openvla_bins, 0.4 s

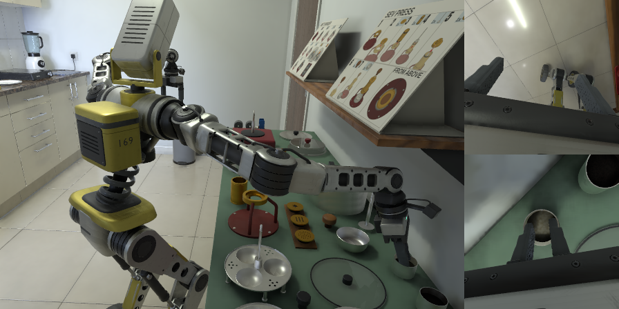R 423 256 758, 30 94 14, -52 29 -80, 23. L -285 -255 1476, -4 93 36, 77 25 -58, 110. Base. Camera 534, 4 -93 -36

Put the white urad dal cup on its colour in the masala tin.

120 97 130 129 119 124 65 128 128 128 128 128 128 255 128 128 128
